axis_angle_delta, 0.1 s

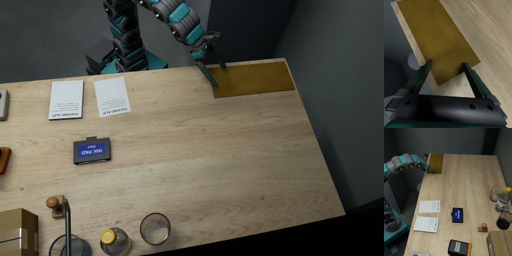R 547 -36 917, 63 13 -77, 20 -98 0, 80. Camera 806 -684 1808, -21 41 -89, 81 58 7

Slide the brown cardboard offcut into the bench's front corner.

position: -0.8 0.7 -0.2; rotation: -0.04 0.89 0.45 0.6; gripper: 8.0
